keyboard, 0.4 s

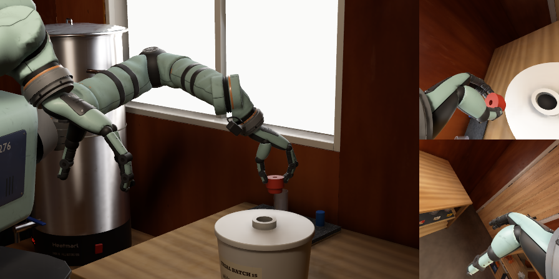R -154 253 835, 0 100 0, 92 0 -40, 81, tips 13 -10 103, 18 89 104, 3 90 105. L 130 404 1310, 1 100 0, -99 1 -13, 29, tips 13 -17 104, 18 -58 105, 3 -59 105. Base. Camera 638, 0 24 97, 100 2 0

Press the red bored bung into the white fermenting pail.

R> s1 L> a27 f6 s64 x15
